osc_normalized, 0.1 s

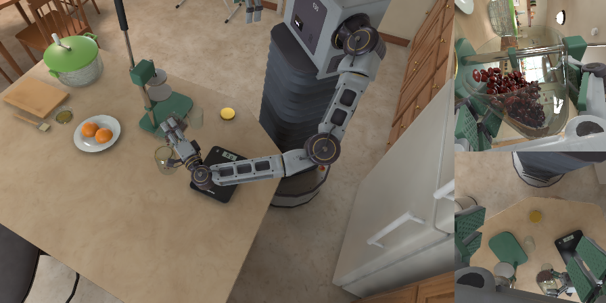R 352 -13 459, 0 0 -100, 0 100 0, 112. L 704 177 176, 25 -96 8, 15 12 98, 84. Camera 719 865 1056, -17 -51 -84, -95 32 0

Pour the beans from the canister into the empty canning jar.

[0.000, 0.000, 0.000, 0.000, 0.000, 0.000, -1.00, 0.003, 0.001, 0.002, -0.014, 0.003, 0.000, -0.22]
